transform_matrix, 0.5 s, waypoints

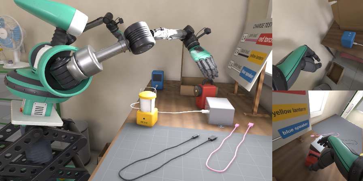R 701 -396 176, 32 -14 -94, -40 -91 0, 90, tips 15 -6 124, 21 99 126, 4 99 125, -13 100 122, -28 97 106. L 566 181 249, -5 -9 -99, -98 -21 7, 0, tips 15 -37 125, 16 -57 126, 6 -44 74, -10 -40 66, -21 -39 59. Base. Camera -54 -925 351, 52 80 -29, 84 -55 -1
right matrix: 0.857 -0.403 0.322 0.701 -0.379 -0.915 -0.139 -0.396 0.351 -0.003 -0.937 0.176; gripper: 0.090; thumb: 0.015 -0.006 0.124; index: 0.021 0.099 0.126; middle: 0.004 0.099 0.125; ring: -0.013 0.100 0.122; little: -0.028 0.097 0.106
left matrix: 0.214 -0.976 -0.048 0.566 -0.974 -0.209 -0.088 0.181 0.076 0.065 -0.995 0.249; gripper: 0.000; thumb: 0.015 -0.037 0.125; index: 0.016 -0.057 0.126; middle: 0.006 -0.044 0.074; ring: -0.010 -0.040 0.066; little: -0.021 -0.039 0.059
base: 0.000 0.000 0.000

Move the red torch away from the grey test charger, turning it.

right matrix: 0.860 -0.403 0.313 0.705 -0.378 -0.915 -0.139 -0.395 0.342 0.001 -0.940 0.105; index: 0.021 0.099 0.125; little: -0.027 0.099 0.105
left index: 0.016 -0.056 0.126; ring: -0.010 -0.041 0.066
